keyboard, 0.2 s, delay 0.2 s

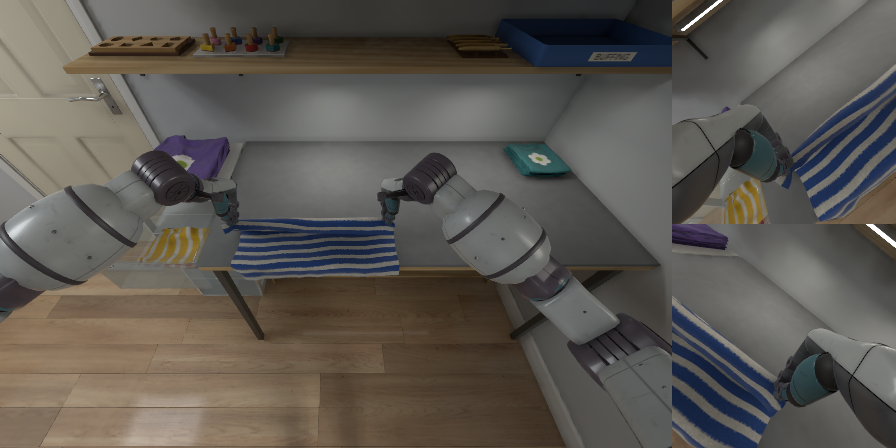R 158 581 541, 0 100 -4, -15 4 99, 0, tips 23 48 155, 30 59 154, 10 59 154. L -298 558 511, 0 100 -5, -15 -4 -99, 0, tips 17 -51 153, 29 -58 153, 3 -61 155. Base. Head 0 49. Camera 1492, 0 75 66, 100 0 0

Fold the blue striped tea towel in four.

R> f7 s11 k1 L> f11 s12 k1
